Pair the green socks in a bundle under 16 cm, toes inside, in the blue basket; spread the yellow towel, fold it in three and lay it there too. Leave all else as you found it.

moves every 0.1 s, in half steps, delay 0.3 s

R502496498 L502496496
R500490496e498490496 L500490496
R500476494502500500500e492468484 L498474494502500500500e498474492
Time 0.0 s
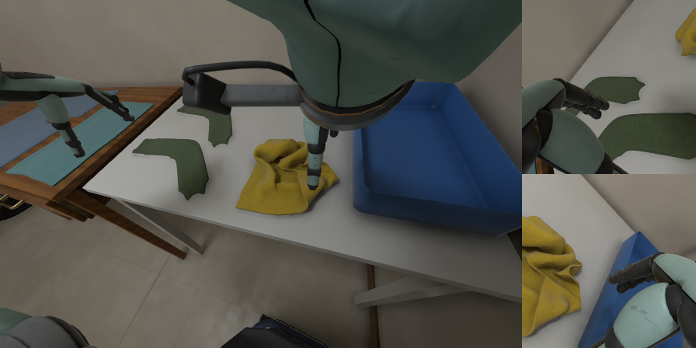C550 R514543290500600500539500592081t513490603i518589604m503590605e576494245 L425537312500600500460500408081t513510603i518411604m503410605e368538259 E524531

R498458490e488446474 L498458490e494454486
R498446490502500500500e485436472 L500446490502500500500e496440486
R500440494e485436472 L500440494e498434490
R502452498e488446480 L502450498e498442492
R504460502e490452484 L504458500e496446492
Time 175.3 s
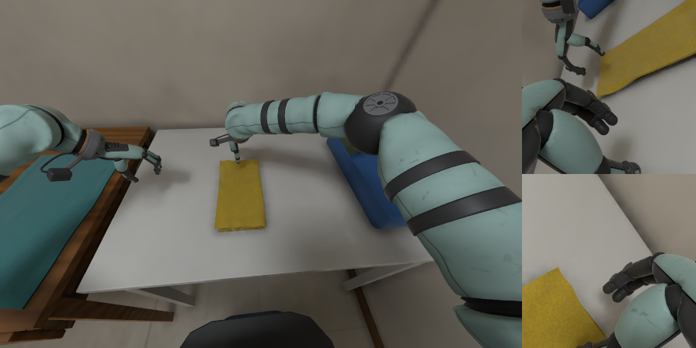C550 R481607363501600491475509596057t512505604i518574606m503575605e545537304 L423590326501600500419500441041t512487605i518434605m504435605e372558249 E494537

R506498498 L496496500
R504496498500500500500
hold
hold
R502498496
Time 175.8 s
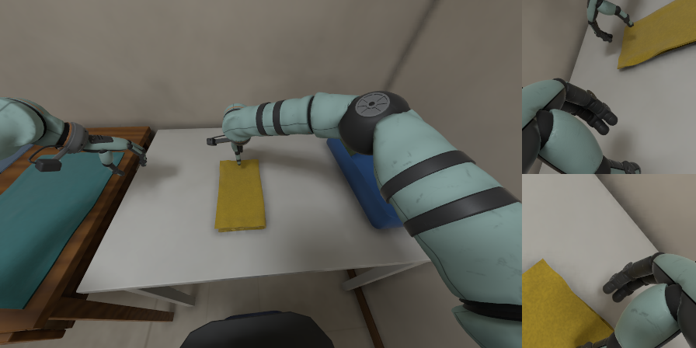C550 R483608363501599490492510599057t512505604i518574606m503575605e543536304 L415589330500600499429499430041t512487605i518434605m504435605e371555248 E494537

L504496498
L506496496
hold
hold
R500512500
R498528500
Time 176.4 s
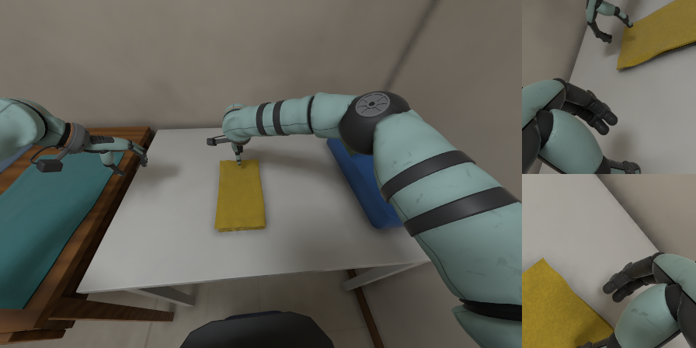C550 R483609363501599490492510599057t512505604i518574606m503575605e543536304 L415589329500600499429499430041t512487605i518434605m504435605e371555248 E494537

R498538500
R498540502500500502500t500504500i500498500m500497500
R498534500498500502500t500506500i500496500m500495500
R500524496i500496500m500495500
R502510494500500500500t500505500i500496500m500495500
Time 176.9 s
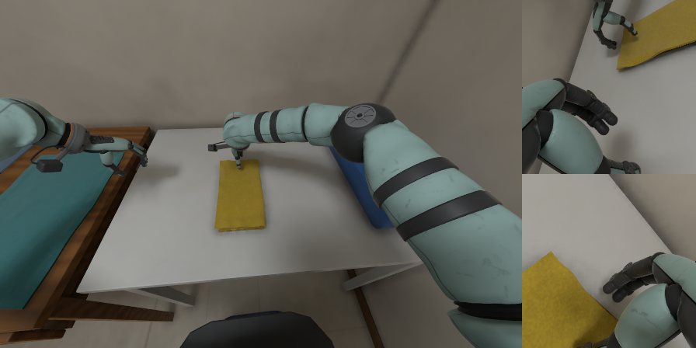C550 R482617363501599489492511599056t512505604i518574606m503574605e541543304 L415589329500600499429499430041t512487605i518434605m504435605e371555248 E494537

R502502492498500500500i500495500m500495500
R502502492t501505500m500495500
R502502492498500500500t501504500i500495500m500495500
R502502490496500500500t501504500i500495500m500495500
R502502490494500500500t501504500i500495500m500495500
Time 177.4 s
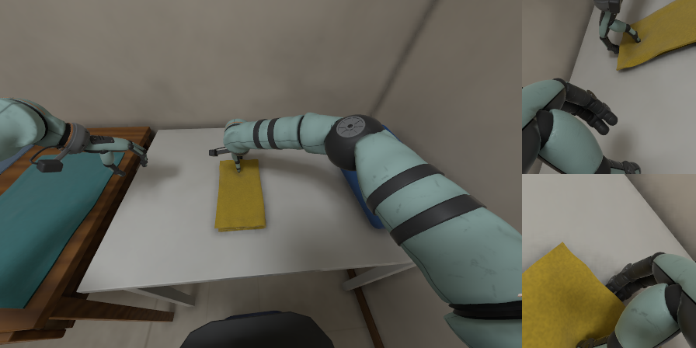C550 R482620363501599487492513599045t512510604i518568605m503567605e540545304 L415589330500600500429499430041t512487605i518434605m504435605e371556248 E494537

R504502490t501504500i500495500m500495500
R504502490496500498500t501504500i500495500m500495500
R502502490494500498500t501504500i500494500m500495500
R502502490492500500500t500504500i500494500m500495500
R502502490492498500500i500494500m500495500
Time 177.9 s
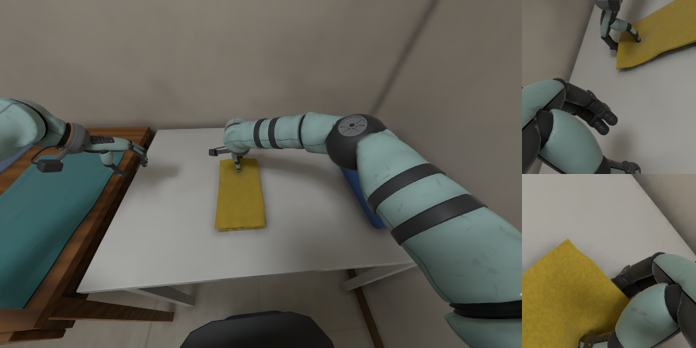C550 R482620362501599484492516598034t512515604i518563606m504560605e541545304 L415589330500600499429499430041t512487605i518434605m504435605e371556248 E494537

R504502490492500498500t500504500i500494500m500495500
R504502490490500498500i500495500m500495500
R502502490488500501500t500504500i500495500m500495500
R502502492490500500500i500494500m500495500
R504502492494500498500t501505500m500494500
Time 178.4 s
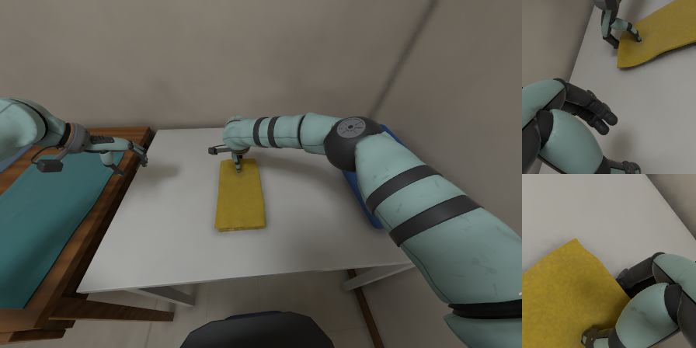C550 R482620360502597477492523597021t512520604i518555605m504553605e540546304 L415589329500600499429499430041t512487605i518434605m504435605e371556248 E494537

R504502492496500500500t501506500i500494500m500494500
Rt501502500i500494500m500493499
Ri500493500m500493499
R502502496i500492499m500492499
Ri500492498m500493499
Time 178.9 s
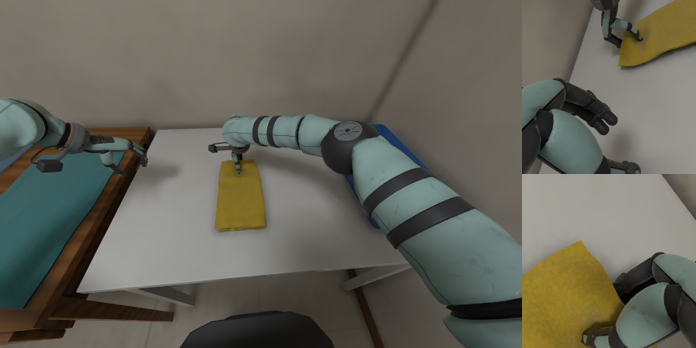C550 R482620359502596471492529595015t512520605i518548606m503547607e539548304 L415589329500600499429499430041t512487605i518434605m504435605e371555248 E494537

Rt501512498m500496498
Rt502524494i498488495m501494496
Rt503533489i497483492m501491494
Rt503534488i497481491m501490494
R504496496
R504488492502500500500t503532488i497482490m501490494
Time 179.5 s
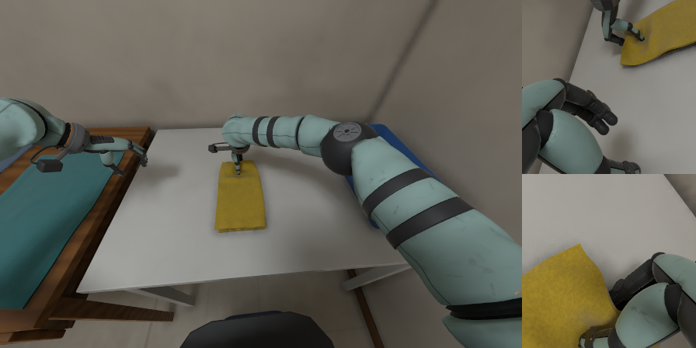C550 R482620359502596471492529595012t512518605i518543606m503542606e539548304 L415589329500600499429499430041t512487605i518434605m504435605e371555248 E494537

R503480488t503533487i497482490m501489494
R503470482504500500500m501488494e510468500
R503460478506498500500
R505448474506498500500
R508440468506500500500
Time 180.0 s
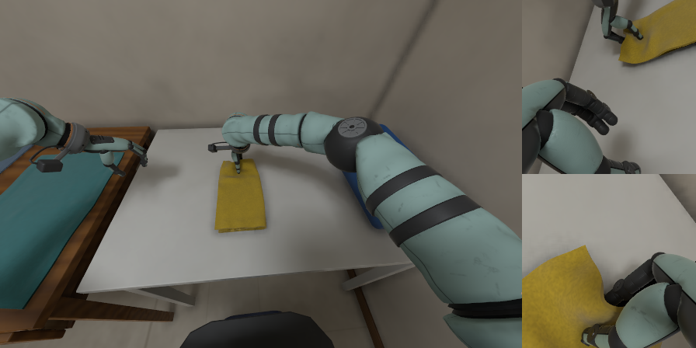C550 R482618357502596472492528596008t513521605i518541605m505542606e542543304 L415589329500600499429499430041t512487605i518434605m504435605e371555247 E494537

R512430463506500500500
R516422459506500500500
R522414453506500500500i497481490
R528410451504500500500e537424476 Le502506504
R534408450502500498500e537426470
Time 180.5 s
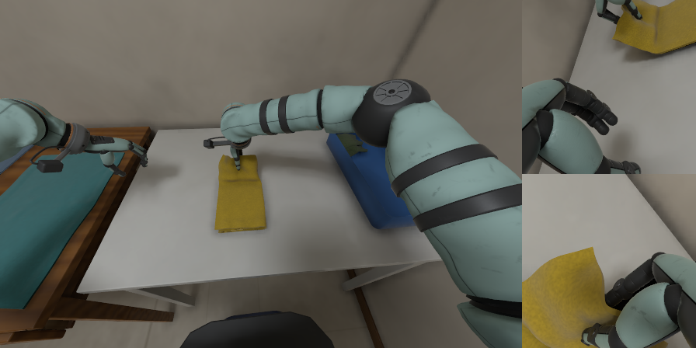C550 R484605350502598478491522597008t513521605i518541605m504541606e548530303 L415589329500600499429499430041t512487605i518434605m504435605e371556248 E494537

R538408448502500498500e545436468
R544410448t503533487e552444465
R550412450e554448461
R556416453
R562422455496498498500
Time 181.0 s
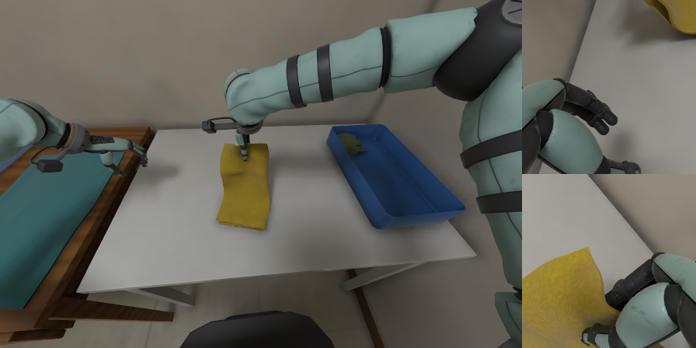C550 R492581338502599484491517598008t513521605i518541605m504542606e560509296 L415589329500600499429500430041t512487605i518434605m504435605e371556248 E494537

R568426459494498498500
R574434462494498498500
R581440468494498498500
R587446472492496498500
R593454474490496498500
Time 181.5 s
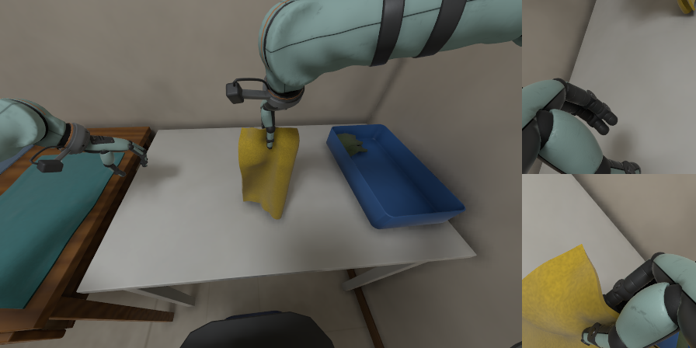C550 R508560326502598482490518598007t513521605i518541605m504542606e579498285 L415589330500600499429499430041t512487605i518434605m504435605e371556248 E494537

R599460477490496498500
R605464481490494498500
R607466483490494496500
R607470485490494496500
R607474487492494498500m501488494
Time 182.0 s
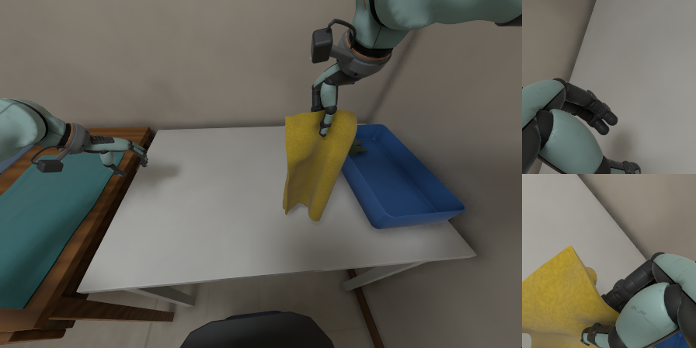C550 R532547320503597477487524596007t513521605i518541605m504541606e600499272 L415589330500600499429499430041t512487605i518434605m504435605e371556248 E494537

R609476487492494498500t503534487
R610480489492494496500
R610484493i497481490
R610488495496496498500
R612492495496494498500
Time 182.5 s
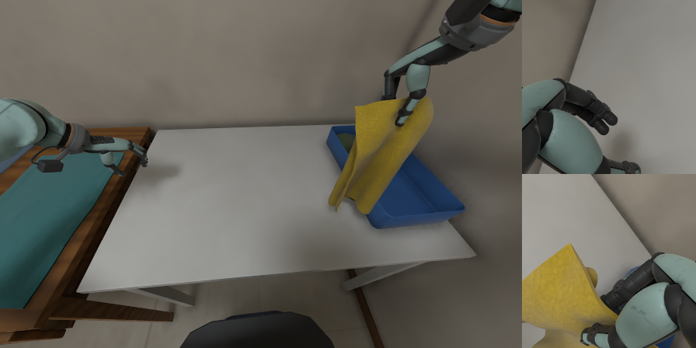C550 R561540317505595470482531594007t513521605i518540605m503540606e616508259 L415589330500600499429499430041t512487605i518434605m504435605e371556248 E494537

R610494497498494498500t503535486
R602496499
R594498498498496498500
R582500498
R570500499500496498500
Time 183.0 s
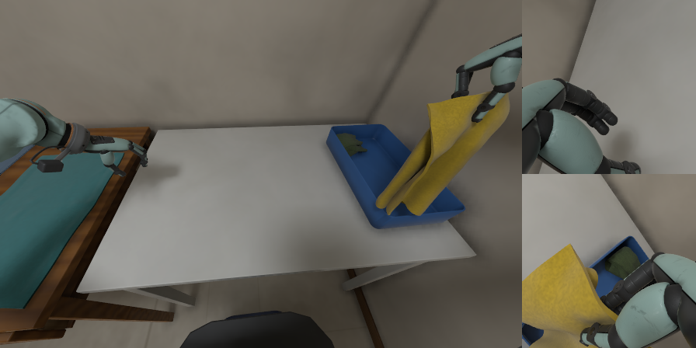C550 R591538317507594467478533592007t513520605i518540605m503540606e624517249 L415589330500600499429499430041t512487605i518434605m504435605e371556248 E494537

R558498499
R544496498
R530496499
R518498497
R508498498500498498500
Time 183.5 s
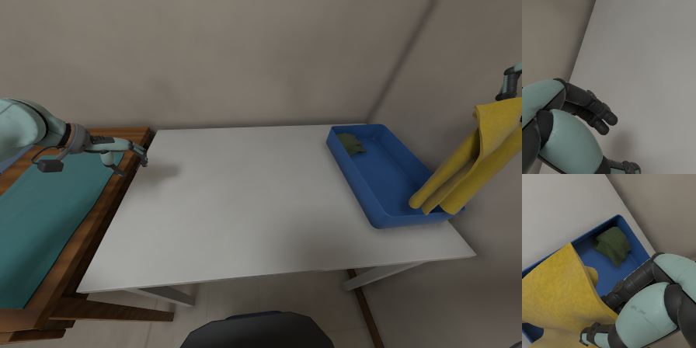C550 R612538318508594467476534591007t513520605i518540605m503540606e626520246 L415589330500600499429499430041t512487605i518434605m504435605e371556248 E494537

R502496498
hold
hold
hold
hold
